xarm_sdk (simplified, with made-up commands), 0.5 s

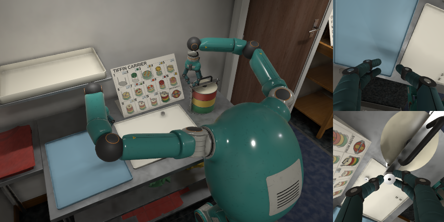R 533 -74 1014, -3 1 -100, -82 -58 2, 18, tips 0 -17 145, 12 17 146, -12 17 146. L 412 497 1006, 0 0 -100, 17 -98 0, 31, tips 0 25 145, 12 -24 146, -12 -24 147. Base. Camera -462 655 1844, 66 -37 -65, -50 -87 -1
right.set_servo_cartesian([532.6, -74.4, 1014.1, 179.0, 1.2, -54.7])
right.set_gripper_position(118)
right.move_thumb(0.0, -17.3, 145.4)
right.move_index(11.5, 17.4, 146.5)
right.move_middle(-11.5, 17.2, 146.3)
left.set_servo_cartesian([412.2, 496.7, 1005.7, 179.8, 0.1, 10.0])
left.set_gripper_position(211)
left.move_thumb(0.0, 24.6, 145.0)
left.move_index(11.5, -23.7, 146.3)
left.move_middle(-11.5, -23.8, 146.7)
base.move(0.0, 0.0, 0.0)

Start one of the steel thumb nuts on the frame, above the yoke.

right.set_servo_cartesian([532.5, -74.5, 1010.7, 178.7, 1.5, -54.7])
right.set_gripper_position(17)
right.move_thumb(0.0, -11.8, 143.7)
right.move_index(11.5, 13.3, 145.3)
right.move_middle(-11.5, 11.6, 144.5)
left.set_servo_cartesian([412.3, 496.8, 1005.7, 179.8, 0.1, 10.0])
left.set_gripper_position(212)
left.move_thumb(0.0, 24.4, 144.9)
left.move_index(11.5, -23.3, 146.1)
left.move_middle(-11.5, -23.5, 146.6)
